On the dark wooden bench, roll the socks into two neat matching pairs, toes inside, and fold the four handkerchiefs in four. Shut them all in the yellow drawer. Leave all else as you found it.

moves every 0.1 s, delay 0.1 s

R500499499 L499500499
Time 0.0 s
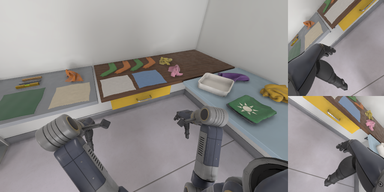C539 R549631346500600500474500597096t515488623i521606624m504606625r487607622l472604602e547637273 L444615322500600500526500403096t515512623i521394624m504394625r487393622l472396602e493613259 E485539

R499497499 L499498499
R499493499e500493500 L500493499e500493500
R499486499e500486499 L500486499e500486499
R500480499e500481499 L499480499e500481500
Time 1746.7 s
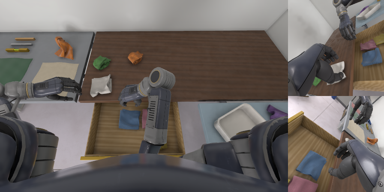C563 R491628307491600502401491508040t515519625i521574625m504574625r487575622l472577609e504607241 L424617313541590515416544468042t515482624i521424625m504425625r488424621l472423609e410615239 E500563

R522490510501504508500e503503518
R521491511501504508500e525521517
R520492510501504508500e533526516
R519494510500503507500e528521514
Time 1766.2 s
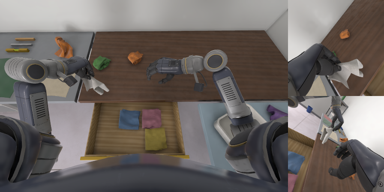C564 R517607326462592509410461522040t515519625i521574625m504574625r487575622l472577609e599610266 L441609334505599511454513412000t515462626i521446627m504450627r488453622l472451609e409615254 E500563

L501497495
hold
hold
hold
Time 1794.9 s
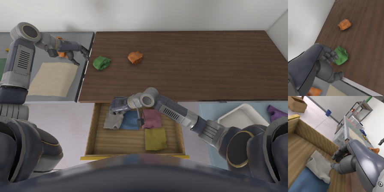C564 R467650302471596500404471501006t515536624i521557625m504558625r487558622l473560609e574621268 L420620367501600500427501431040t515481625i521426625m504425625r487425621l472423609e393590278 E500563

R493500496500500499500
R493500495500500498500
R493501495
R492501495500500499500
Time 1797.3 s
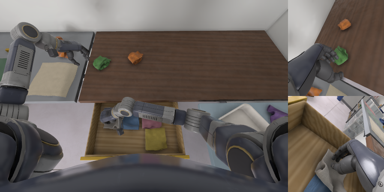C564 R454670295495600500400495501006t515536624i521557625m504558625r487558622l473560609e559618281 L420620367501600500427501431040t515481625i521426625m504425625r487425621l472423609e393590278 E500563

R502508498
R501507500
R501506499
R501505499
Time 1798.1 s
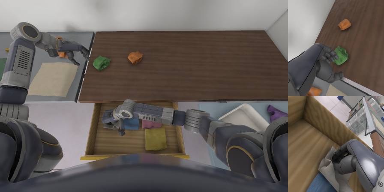C564 R455676295495600500400495501006t515536624i521557625m504558625r487558622l473560609e559619281 L420620367501600500427501431040t515481625i521426625m504425625r487425621l472423609e393590278 E500563

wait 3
R501501499
hold
hold
R500500499
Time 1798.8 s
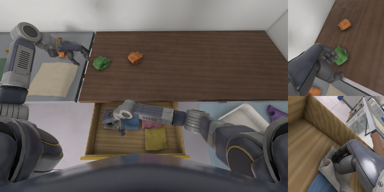C564 R455676295495600500400495501006t515536624i521557625m504558625r487558622l473560609e559619280 L420620367501600500427501431040t515481625i521426625m504425625r487425621l472423609e393590278 E500563

R500501499
R501501500
hold
hold
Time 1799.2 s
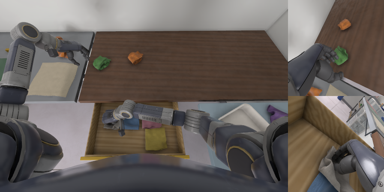C564 R455677295495600500400495501006t515536624i521557625m504558625r487558622l473560609e559619281 L420620367501600500427501431040t515481625i521426625m504425625r487425621l472423609e393590278 E500563

hold
R500500499
R500501499
R499501499
R499500499
R498500499
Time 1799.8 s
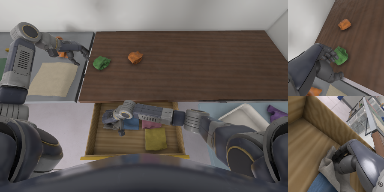C564 R454677295495600500400495501006t515536624i521557625m504558625r487558622l473560609e558618281 L420620367501600500427501431040t515481625i521426625m504425625r487425621l472423609e393590278 E500563

R498500499
R498500499
R497501500i501501500
R496501500
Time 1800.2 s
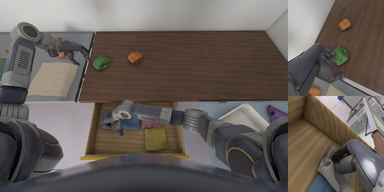C564 R453677295495600500400495501006t515536624i521557625m504558625r487558622l473560609e557618282 L420620367501600500427501431040t515481625i521426625m504425625r487425621l472423609e393590278 E500563

R496501499
R497501499
R497501499
R497501499i500502501
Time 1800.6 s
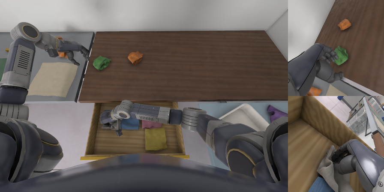C564 R451677295495600500400495501006t515536624i521557625m504558625r487558622l473560609e555617283 L420620367501600500427501431040t515481625i521426625m504425625r487425621l472423609e393590278 E500563

R497501499
R498501499500501500500
R499501498i499501501
R499501498
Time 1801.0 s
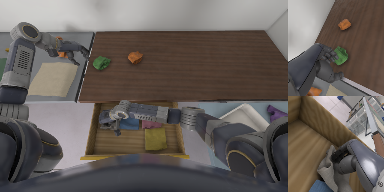C564 R449677295495600500400495502006t515536624i521557626m504558625r487558622l473560609e554617283 L420620367501600500427501431040t515481625i521426625m504425625r487425621l472423609e393590278 E500563

R499501499
hold
R500501499i500502500
hold
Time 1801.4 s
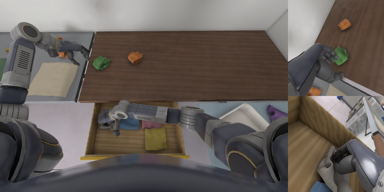C564 R449677295495600500400495501006t515536624i520557626m504558625r487558622l473560609e553617283 L420620367501600500427501431040t515481625i521426625m504425625r487425621l472423609e393590278 E500563

Rt500501500i501502500
hold
R501501499500500499500t500491500i501511499m500508500r500509500l500507500
R502501499500500498500t500487500i500514499m500510500
R503500499500500497500t500486500i500514499r500508500l500508500
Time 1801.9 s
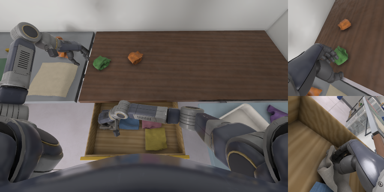C564 R449677295496600500400496502013t515534624i521562625m504562625r487563622l473564610e552617284 L420620367501600500427501431040t515481625i521426625m504425625r487425621l472423609e393590278 E500563

R504500499500500497500t500488500i500509500
R504500499501500496500
R504499499501500495500t501500500i500506501r500498500l500499500
R504499499500499496500t501518497i500495500m500497499
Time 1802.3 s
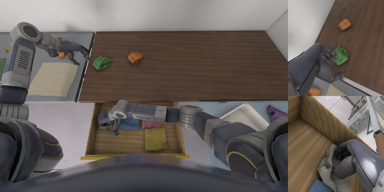C564 R450678295502600500400502502034t515521624i521573624m504568625r487568622l473569609e551616285 L420620367501600500427501431040t515481625i521426625m504425625r487425621l472423609e393590278 E500563

R503499499500499497500t503532491i499486498m500493498
R502500499500500498500t504538484i499479495m500490497
Rt503524489r500499500l500498500
R501499499t498475509i501506503m500506503r500502500l500502500
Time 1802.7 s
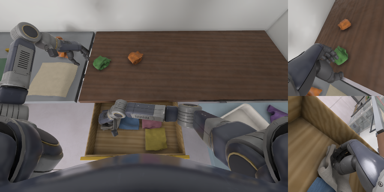C564 R451678295506600500400506501000t518554615i520561622m504560623r487566622l472568610e551615286 L420620367501600500427501431040t515481625i521426625m504425625r487425621l472423609e393590278 E500563

Rm500509503
hold
hold
Ri500502500
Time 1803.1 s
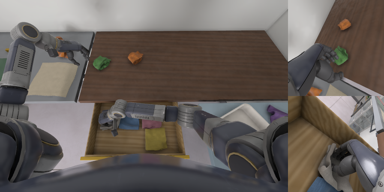C564 R451677295506600500400506501023t515528625i521566625m504567625r487568622l472570610e551615286 L420620367501600500427501431040t515481625i521426625m504425625r487425621l472423609e393590278 E500563

Rt500498499i500503500m500502500r500501500l500501500
R501500499t500491499i499512500m500511500r500509500l500509500
R502500499t500491500i499514500m499512500
R503499499i500513500m499511500
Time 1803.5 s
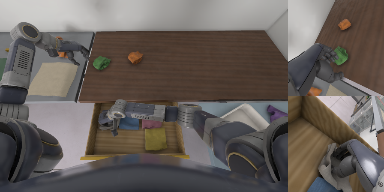C564 R451677295506600500400506501036t515522624i521573625m504573625r487573622l472575610e551615286 L420620367501600500427501431040t515481625i521426625m504425625r487425621l472423609e393590278 E500563

R504499499
R504499500500500501500
R504499500t500499500i500501500
R504499499t500506499i500499500r500499500l500499500
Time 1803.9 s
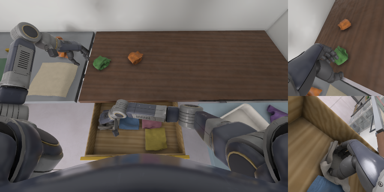C564 R453677295505600500400505501048t515518624i521582625m503581625r487577622l472578610e553616285 L420620367501600500427501431040t515481625i521426625m504425625r487425621l472423609e393590278 E500563

Rt501513498i500494500m501497500
Rt501521495i500489499m501494499
Rt501521495i500488499m500493499r500499500
Rt500510498r500497500l500497500
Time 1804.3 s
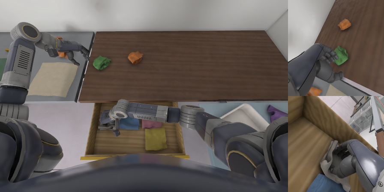C564 R453677295505600500400505501025t516535621i521573625m504577624r487576622l472578610e553616285 L420620367501600500427501431040t515481625i521426625m504425625r487425621l472423609e393590278 E500563

Rt499479504i500505501m500501501r500501500l500501500
hold
hold
hold
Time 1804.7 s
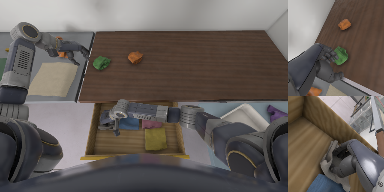C564 R453677295505600500400505501040t515521624i521575625m504576625r487576622l472578610e553616285 L420620367501600500427501431040t515481625i521426625m504425625r487425621l472423609e393590278 E500563

R502499499t500492500i500506500m500506500r500507500l500506500
R503499499t500491500i500508500m500508500r500508500l500508500
R504500499t500493500
R504500499
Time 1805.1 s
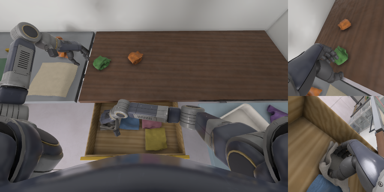C564 R454677295505600500400505501056t515511624i521582625m504582625r487583622l472585610e554617284 L420620367501600500427501431040t515481625i521426625m504425625r487425621l472423609e393590278 E500563

R504500499
R504499500
R503499500t500499500
R503499499
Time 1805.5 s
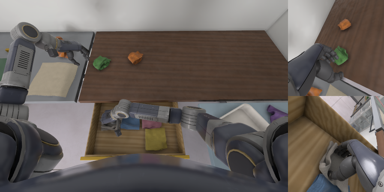C564 R455677295505600500400505501059t515510624i521584625m504584625r487584622l472586610e555617283 L420620367501600500427501431040t515481625i521426625m504425625r487425621l472423609e393590278 E500563

hold
hold
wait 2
R500497500
R499493500500501501500
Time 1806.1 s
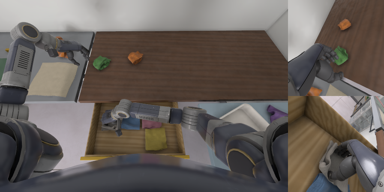C564 R456677295505600500400505501059t515509624i521584625m504584625r487584622l472586610e555617283 L420620367501600500427501431040t515481625i521426625m504425625r487425621l472423609e393590278 E500563

R499491500
R500490499500500501500
R500488500500500502500
R501486500500500502500
